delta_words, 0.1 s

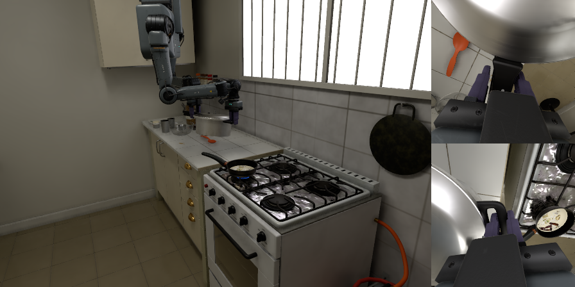R 92 372 1577, 0 100 0, 72 0 -69, 17. L -148 373 1804, -1 100 1, -67 0 -74, 47. Base. Camera 607, -1 30 95, 100 4 0

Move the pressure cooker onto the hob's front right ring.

R right 1 up 5 near 1 tipaway 0 close 17 L right 2 up 5 near 2 tipaway 0 close 38 B517465500
